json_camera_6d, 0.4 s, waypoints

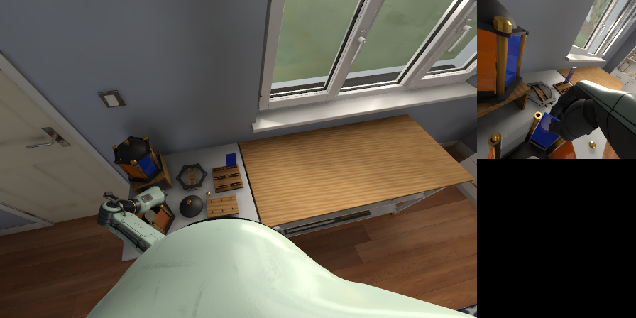R -388 196 930, -9 40 91, 74 -58 33, 0, tips 19 47 149, 31 66 150, 9 65 150, -14 51 67. Base. Camera 1787, 0 -57 -82
{"arm": {"position": [-0.388, 0.196, 0.930], "rotation": [-0.661, -0.711, 0.242, 0.745, -0.580, 0.330], "gripper": 0.000, "thumb": [0.019, 0.047, 0.149], "index": [0.031, 0.066, 0.150], "middle": [0.009, 0.065, 0.150], "ring": [-0.014, 0.051, 0.067]}, "base": [0.000, 0.000, 0.000]}

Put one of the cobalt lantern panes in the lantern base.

{"arm": {"position": [-0.388, 0.203, 0.938], "rotation": [-0.650, -0.717, 0.253, 0.754, -0.568, 0.329], "gripper": 0.001, "thumb": [0.021, 0.059, 0.144], "index": [0.030, 0.060, 0.148], "middle": [0.008, 0.058, 0.147], "ring": [-0.014, 0.051, 0.067]}, "base": [0.000, 0.000, 0.000]}
